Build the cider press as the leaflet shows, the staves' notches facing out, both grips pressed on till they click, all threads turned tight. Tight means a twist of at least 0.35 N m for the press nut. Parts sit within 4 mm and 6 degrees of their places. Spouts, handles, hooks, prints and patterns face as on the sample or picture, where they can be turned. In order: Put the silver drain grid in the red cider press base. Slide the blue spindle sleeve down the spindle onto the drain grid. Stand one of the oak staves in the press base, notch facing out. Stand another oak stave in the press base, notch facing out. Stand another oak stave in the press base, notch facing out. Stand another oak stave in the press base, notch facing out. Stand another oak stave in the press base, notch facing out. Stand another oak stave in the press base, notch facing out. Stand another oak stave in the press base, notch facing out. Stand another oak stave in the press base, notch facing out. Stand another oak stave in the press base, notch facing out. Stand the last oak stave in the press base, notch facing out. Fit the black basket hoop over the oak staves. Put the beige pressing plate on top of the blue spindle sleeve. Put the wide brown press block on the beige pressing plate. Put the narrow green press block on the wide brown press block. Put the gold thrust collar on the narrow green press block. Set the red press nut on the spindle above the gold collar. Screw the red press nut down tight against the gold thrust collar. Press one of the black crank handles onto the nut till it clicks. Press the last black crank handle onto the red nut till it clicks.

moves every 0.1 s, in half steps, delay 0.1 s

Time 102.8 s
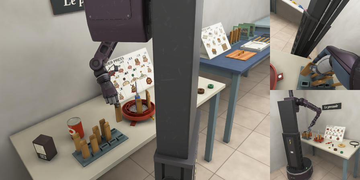C528 R470625457518598501532496405000t512530605i514545606m506536558r492534552l482534546e487533502

R526494543500540500500
R526494545500540498500
R526492545500540500500
R526492545500540500500
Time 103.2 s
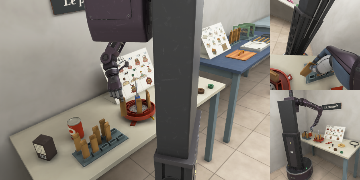C528 R476624466518598496504495400000t512530605i514545606m506536558r492534552l482534546e498528506

R528492545500540500500
R528492545500540500500
R525496541500538500500
R521502538500540500500t502506498i501494498r500500499
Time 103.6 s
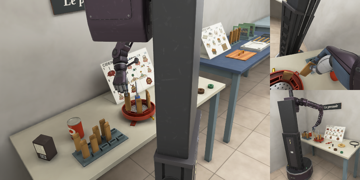C528 R481622475516598491476495403000t512530605i514545606m506536558r492534552l482534546e508523507

R516508532502538500500
R511516523502532500500
R507522511500524500500
R502524504500516500500
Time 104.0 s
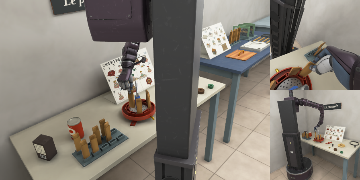C528 R485624482513598488452496412000t513530604i514544606m506536558r492534551l482534546e513522507

R500518500500510500500
R498514496
R499510496
Re505508495
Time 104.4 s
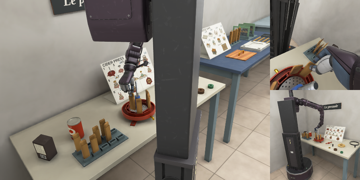C528 R485628483512598486445495417000t513530604i514544606m506536558r492534551l482534546e514525506

R498502498
R500502498
hold
Re509506495
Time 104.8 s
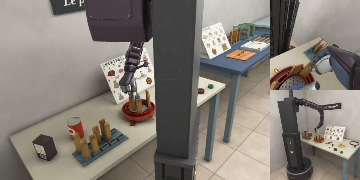C528 R485629482512598486445495417000t513530604i514544606m506536558r492534551l482534546e514526505

hold
hold
hold
hold
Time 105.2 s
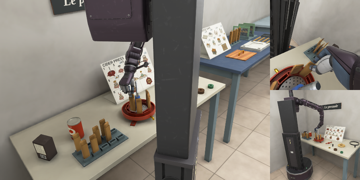C528 R485629482512598486445495416000t513530604i514544606m506536558r492534551l482534546e515527504

hold
R498500498498500502500
R498500500495502505500
R498500500493502505500
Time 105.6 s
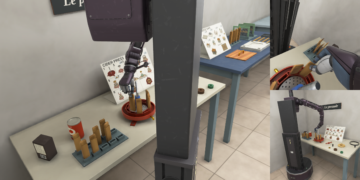C528 R485629482512598486445495416000t513530604i514544606m506536558r492534551l482534546e515527504

R498500500493502505500
hold
hold
hold
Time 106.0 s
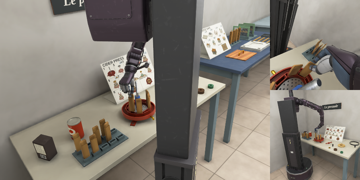C528 R485629483508598481444489418000t513530604i514544606m506536558r492534551l482534546e516529503

R499504496e507508493
R501506494e507512493
R501508496e507512493
R500508498e503512494
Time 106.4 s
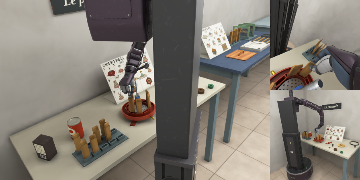C528 R485630482508598481444489418000t513530604i514544606m506536558r492534551l482534546e517530503

R500510498e503514492
R498510498e501514492
hold
hold
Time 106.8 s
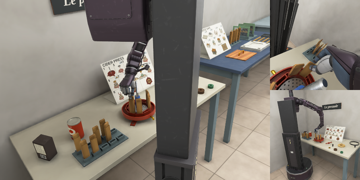C528 R485632482508598481444489418000t513530604i514545606m506536558r492534551l482534546e517532501

R500500498
hold
hold
R498506498
R498514498
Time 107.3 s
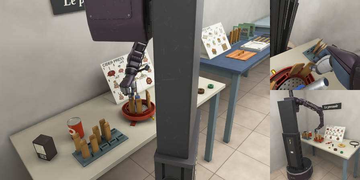C528 R485632482508598481444489418000t513530604i514545606m506536558r492534551l482534546e517533501

R498516500
R500514500t500505499i501496499e502520488
Rt500502500i500499500
Rt500499500i500501500
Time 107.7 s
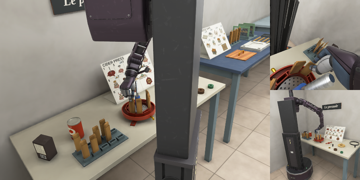C528 R485635482508598481444489418000t513530604i514545606m506536558r492534551l482534546e517536499

Rt500496500i499503500
R498500498t500495500i499505500
Rt500492500i498514500m500500502r500500502l500500501
Rt500494500i499512499m500500503
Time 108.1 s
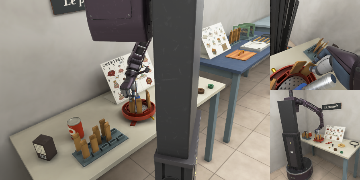C528 R485636482508598481444489418003t513526605i514546606m506536558r492534551l482534546e517536499

Rt500499500i499506499m500500503
Rt500502500i500501499r500500502l500500501
Rm500500502l500500501
Rr500500502l500500501
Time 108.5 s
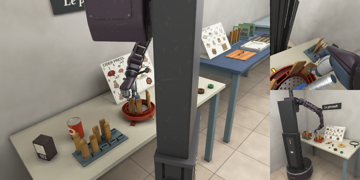C528 R485636482508598481444489418010t513523605i513555605m506536561r492534553l481534548e517537499

Rl500500501
Rl501499502
hold
hold
